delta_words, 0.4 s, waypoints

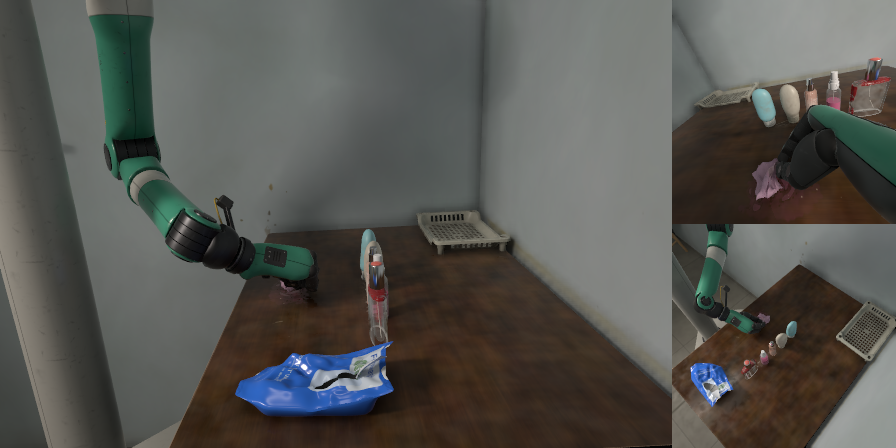R -87 365 867, 14 73 67, 98 0 -20, 0, tips 22 47 152, 25 66 154, 9 56 79. Camera 385, -1 27 96, 100 5 0

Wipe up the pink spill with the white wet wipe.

R left 23 near 11 tipaway 0t501507498i501494498m500500500
